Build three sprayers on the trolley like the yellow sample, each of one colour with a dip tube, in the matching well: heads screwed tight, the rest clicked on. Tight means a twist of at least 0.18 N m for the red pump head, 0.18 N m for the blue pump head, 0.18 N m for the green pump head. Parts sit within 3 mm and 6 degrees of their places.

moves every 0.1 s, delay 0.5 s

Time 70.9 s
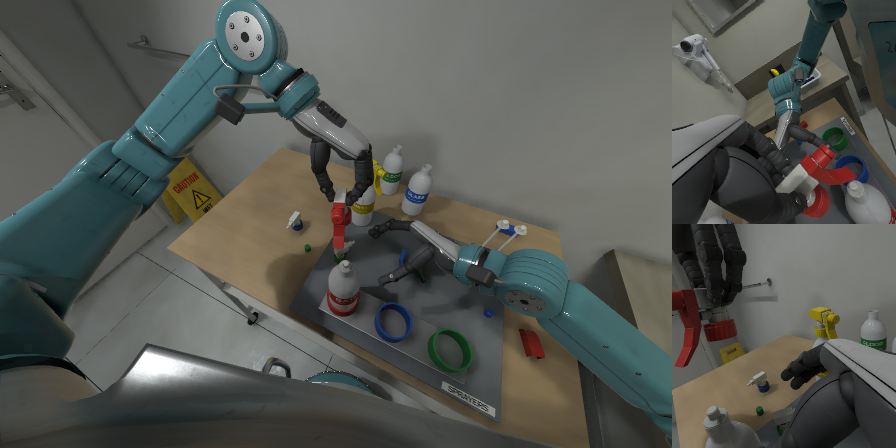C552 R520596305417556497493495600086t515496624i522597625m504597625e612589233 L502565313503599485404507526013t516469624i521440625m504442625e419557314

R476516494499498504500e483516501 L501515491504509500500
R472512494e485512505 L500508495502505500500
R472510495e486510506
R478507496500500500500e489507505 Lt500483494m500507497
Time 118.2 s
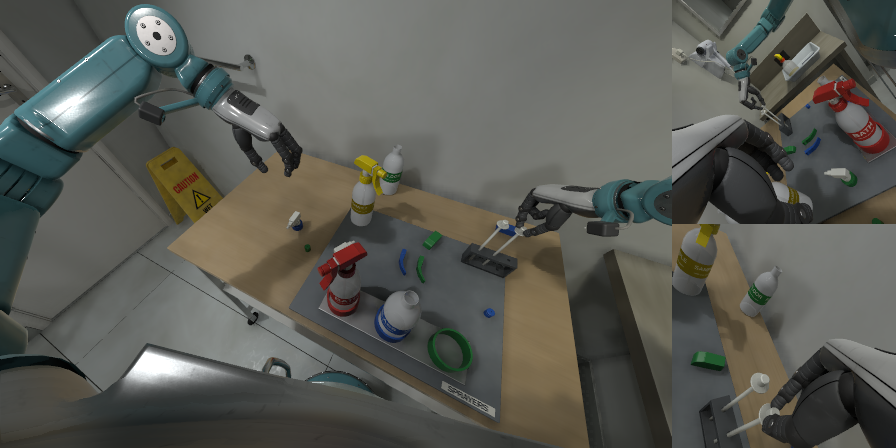C552 R601597323500600500485500599001t515533624i517555625m506543571e630554231 L470569339512599505404510525038t516479624i521427625m504427625e392548302

R498449499500498500500e499485513
R497450498500496500500t502510497m500501497
R493453496500492500500
R488456494500486500500
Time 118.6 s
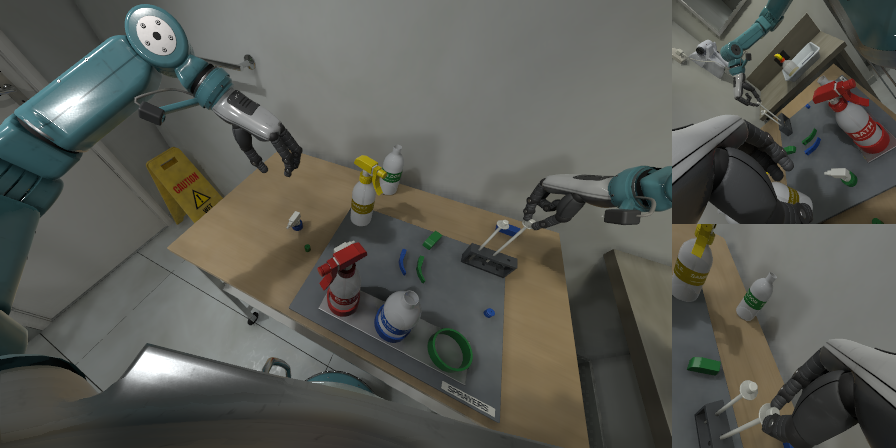C552 R602588323500600500485500599001t515533624i517556625m506544567e630552232 L470569339512599505404510525038t516479624i521427625m504427625e392548302

R484458492500482500500
R483459491499481500500
R481462489499480500500
R477469488500480500500
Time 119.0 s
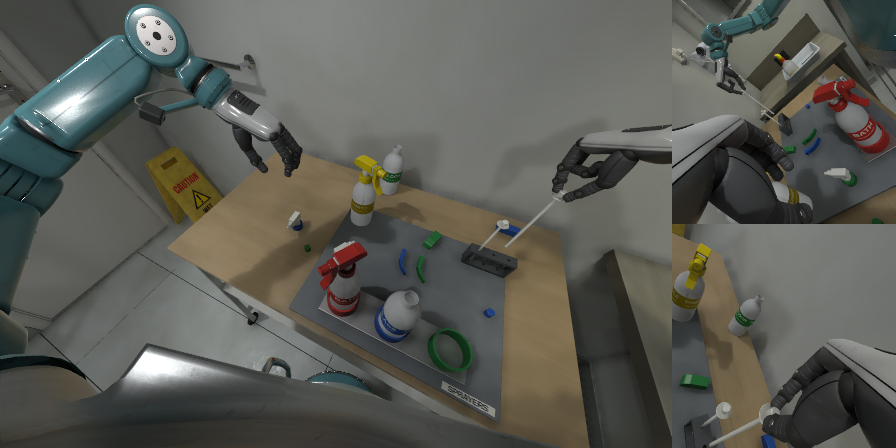C552 R601567323500600500483500598001t515534624i517555625m506544564e630546237 L470569339512599505404510525038t516479624i521427625m504427625e392548302

R472479485500480500500
R467489482500480500500
R463496479500480500500
R460499478500480500500
